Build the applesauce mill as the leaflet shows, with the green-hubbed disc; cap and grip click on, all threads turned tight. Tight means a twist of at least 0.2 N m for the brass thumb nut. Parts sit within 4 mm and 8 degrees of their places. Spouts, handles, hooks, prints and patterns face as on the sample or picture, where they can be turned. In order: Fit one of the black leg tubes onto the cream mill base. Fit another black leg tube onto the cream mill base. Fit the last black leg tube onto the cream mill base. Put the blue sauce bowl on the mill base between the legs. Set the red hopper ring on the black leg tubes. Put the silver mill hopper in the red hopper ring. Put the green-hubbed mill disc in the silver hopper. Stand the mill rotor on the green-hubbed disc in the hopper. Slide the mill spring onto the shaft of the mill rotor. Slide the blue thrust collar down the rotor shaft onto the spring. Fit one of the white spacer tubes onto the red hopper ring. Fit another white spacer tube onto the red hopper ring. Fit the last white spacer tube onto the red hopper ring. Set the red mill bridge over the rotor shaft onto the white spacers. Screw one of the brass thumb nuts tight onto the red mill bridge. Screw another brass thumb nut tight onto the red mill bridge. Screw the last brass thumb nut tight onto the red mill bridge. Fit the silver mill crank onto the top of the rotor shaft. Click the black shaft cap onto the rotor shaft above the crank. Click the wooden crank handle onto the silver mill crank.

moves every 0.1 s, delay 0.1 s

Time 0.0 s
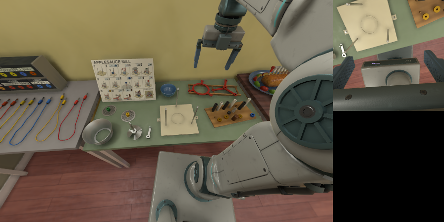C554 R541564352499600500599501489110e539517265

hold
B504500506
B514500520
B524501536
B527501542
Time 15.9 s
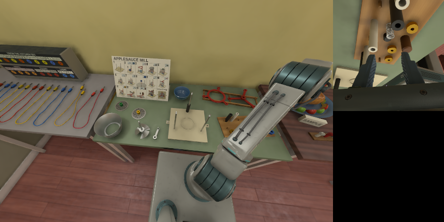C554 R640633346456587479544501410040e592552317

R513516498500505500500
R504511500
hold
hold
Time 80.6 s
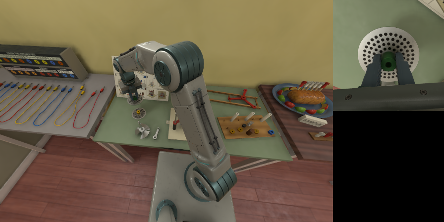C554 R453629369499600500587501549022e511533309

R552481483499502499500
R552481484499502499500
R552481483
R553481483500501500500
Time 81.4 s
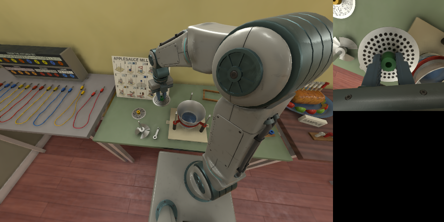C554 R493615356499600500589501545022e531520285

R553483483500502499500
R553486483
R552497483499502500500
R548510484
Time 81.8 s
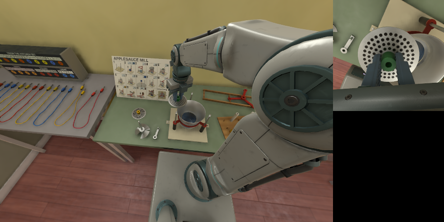C554 R515609350499600500590501543022e538517271

R538529488
R526542492500501499500
R514545496
R505538499
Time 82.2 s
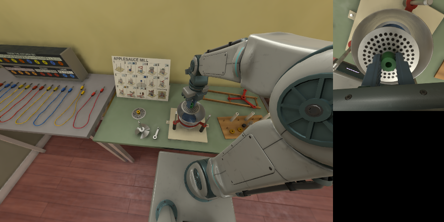C554 R531619344499600499591501541022e540517268

R501527500
R500517500
R500507500
hold
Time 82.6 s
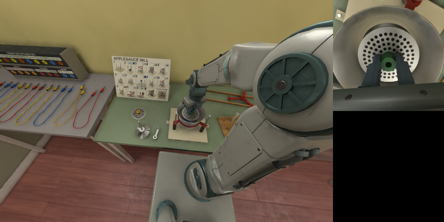C554 R532631344500600499591500541022e539517275

R500500500
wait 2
R500503500
R499507499
R499510499
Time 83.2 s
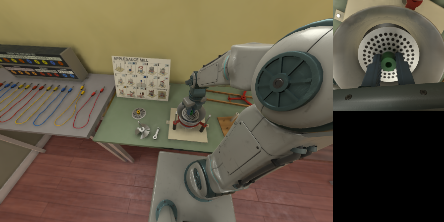C554 R532632344500600500591500541022e539518276

R499510499
R500509500
R500509500
R500510500
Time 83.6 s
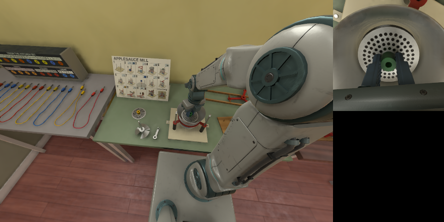C554 R532636344500600499591500541022e538518279

R500511500
R500509500
R500506500
hold
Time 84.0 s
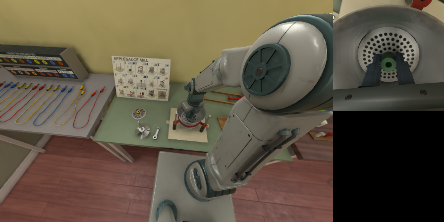C554 R532640344500600499591500541022e538519282

hold
hold
R500501500500500500516
hold
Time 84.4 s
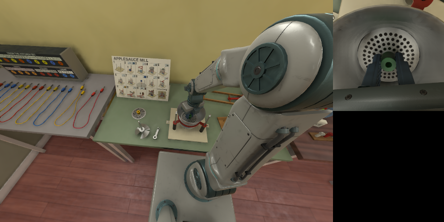C554 R532641344499600500591501541038e538519283

hold
hold
R500497500
R500492500
R500482500
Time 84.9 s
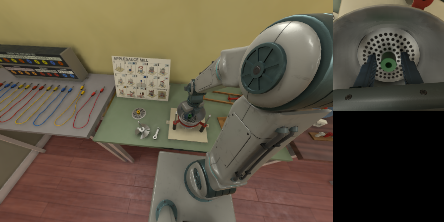C554 R532641343499600499591501541038e538519282

R500471500
R499460500
R497450500
R490447498
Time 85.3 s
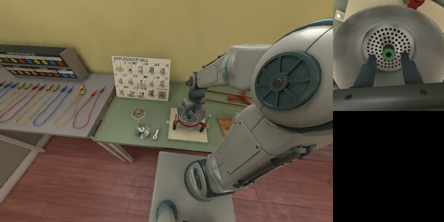C554 R532630344499600500591501541038e539517274

R479450495
R465462493500501500492
R452479491
R445496489500502500500
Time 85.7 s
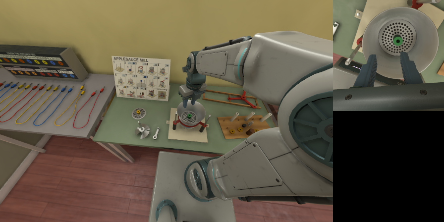C554 R524610342499600500591501541029e540517263

R443508489
R443513489500502500500
R444515489
R444515489500501501500
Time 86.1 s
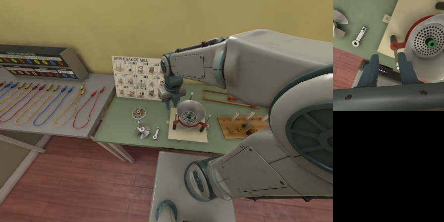C554 R498612337500600500592500538030e537517268

R444516489500501501500
R444516490500502501500
R444515490
R450516490500501501500
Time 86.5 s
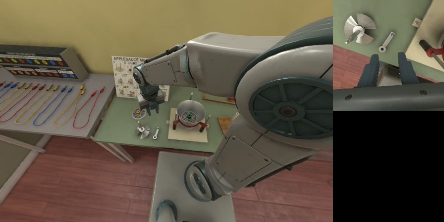C554 R478618333500600500593500537030e532518276

R460518492500501501500
R474518495e481506515
R487516498
R496510499
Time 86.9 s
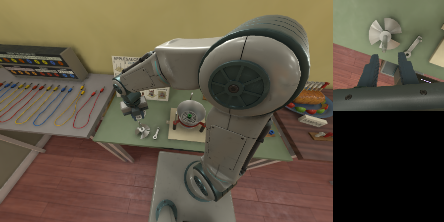C554 R462625329500600500594500535030e523521285

R500505500
hold
hold
hold
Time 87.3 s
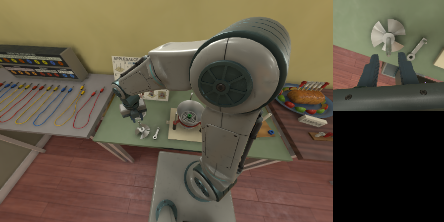C554 R460628329499600500594501535030e521521286

R501503500
R500508500
R500516500499501500500
R500522500
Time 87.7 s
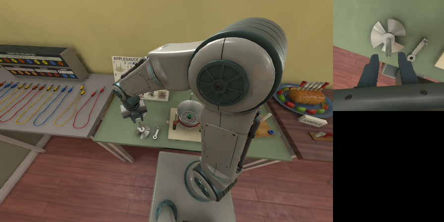C554 R460630329499600500594501535030e521522287

R500525500
R500525500
R500520500
R500514500
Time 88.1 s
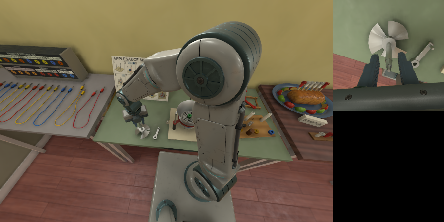C554 R460640329499600499594501534030e517524292

R500508500
R501505500
hold
R500500500
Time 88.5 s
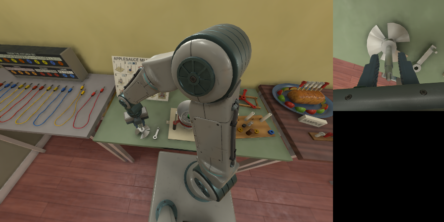C554 R461643329499600499594501534030e516525294

R500500500500500500471
hold
hold
hold
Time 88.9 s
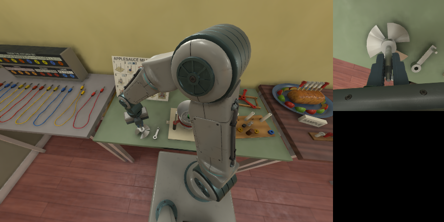C554 R461643329500600499594501534011e515525294

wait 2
R500495500
R500489500
R500478500
R500467500
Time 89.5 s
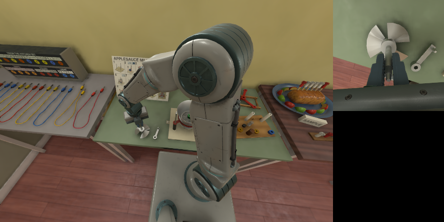C554 R460641329499600499594501534011e516524293

R500455500
R501448500
R502444500
R504444501
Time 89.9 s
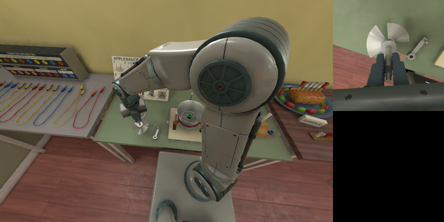C554 R461622329499600499594501534011e524520283

R511446502500502500500
R519449504500503499500
R530455506500505500500
R539463508501507500500
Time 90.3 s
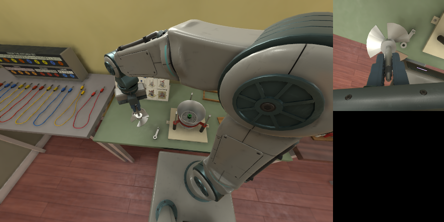C554 R466600330500600499595501532011e531518274

R548473509500508500500
R552481509500509499500
R554488511500509499500
R555490511500509500500
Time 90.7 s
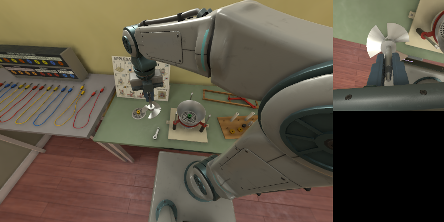C554 R483591334499600499598501522011e537517266

R555491511500509500500
R555492511500509500500
R555495510500509499500
R555500510500509499500
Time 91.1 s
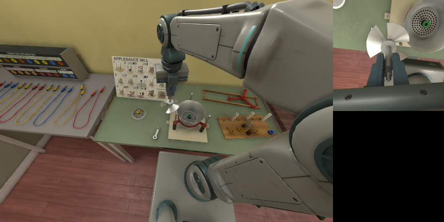C554 R508587339499600499600501508011e541517258

R552511510500509499500
R546523510500508500500
R535537507500506500500
R523545504500504500500
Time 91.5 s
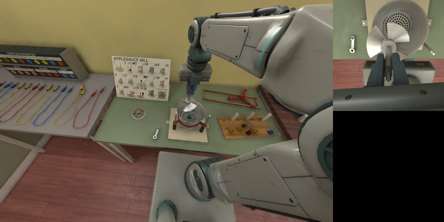C554 R526591343499600499600501497011e542517257

R511544502
R504537501
R501526500
R500516500
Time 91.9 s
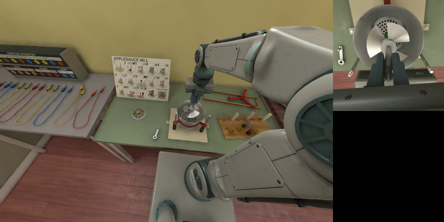C554 R532609344499600499600501493011e541517263

R500507500
hold
hold
hold
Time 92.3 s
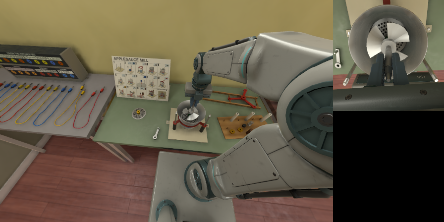C554 R532613344499600499600501493011e541517265

R499503500501501500500
R499508499501502500500
R499510499
R500510500
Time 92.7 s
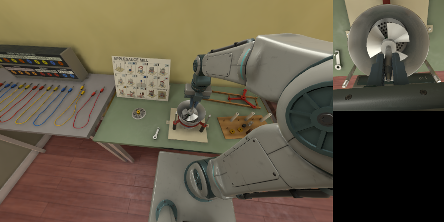C554 R532616344499600500600501492011e540517265

R500511500
R500511500
R500509500
R500506500
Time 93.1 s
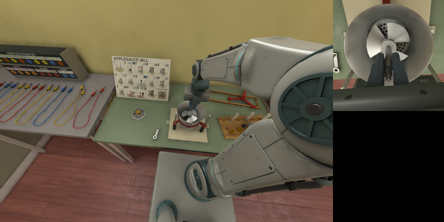C554 R532620344499600500600501492011e540517267

R500503500
hold
hold
hold
R500500500500500500515
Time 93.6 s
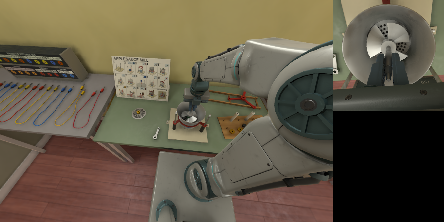C554 R532621344499600500600501492011e540517268

hold
hold
hold
R500497500
R500492500
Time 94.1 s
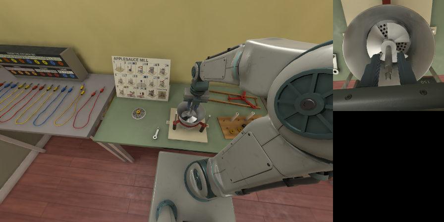C554 R532621344499600500600501492026e540517268

R500484500
R500474499
R502465500500501500500
R506462500
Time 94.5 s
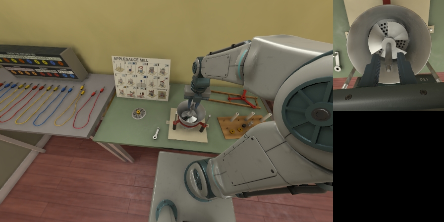C554 R532613344499600500600501492026e541517263

R515470500500502500500
R526485499500504500500
R538502499500506500511
R546515499500507500500
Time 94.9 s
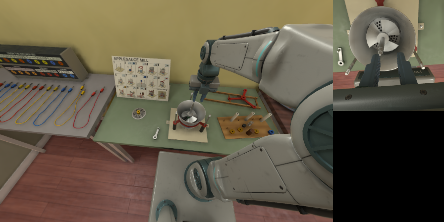C554 R540603344499600501599501487026e542517260

R551521499500508499500
R552523498500508499500
R552523498500508500500
R552523499500508500500
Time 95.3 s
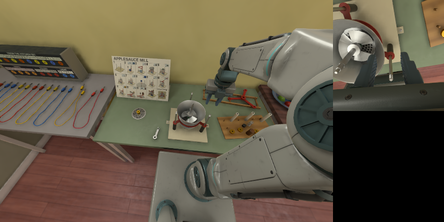C554 R558611343499600501598501478037e542517263

R552522499500508499500
R552522499500508499500
R552522499500508500500
R552523499500508500500
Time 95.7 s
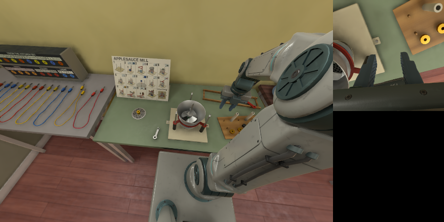C554 R579620343499600501594501467037e544517274

R552523499500508500500
R552523498500508499500
R552522499500508499500
R552522499500508499500
